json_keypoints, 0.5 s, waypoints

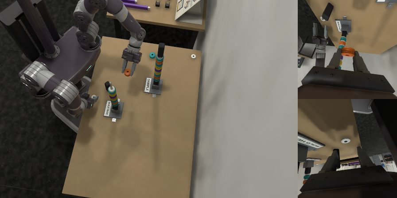R 224 -17 59, -23 67 -71, -95 -32 0, 60. L 362 170 264, 21 -64 -74, 95 32 -1, 38. Base. Camera 845 -329 1568, -21 32 -93, 78 63 4
{"right": {"points": [251.5, -97.5, 143.7, 262.2, -4.6, 58.7, 186.7, -29.9, 58.7]}, "left": {"points": [337.0, 246.7, 353.4, 389.0, 179.5, 264.0, 334.2, 160.9, 264.8]}, "base": [0.0, 0.0, 0.000]}

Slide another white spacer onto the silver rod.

{"right": {"points": [251.5, -97.5, 143.8, 262.3, -4.6, 58.7, 186.8, -29.8, 58.8]}, "left": {"points": [355.7, 168.9, 497.8, 395.2, 91.3, 411.8, 347.5, 82.8, 411.3]}, "base": [0.1, -0.2, 0.000]}
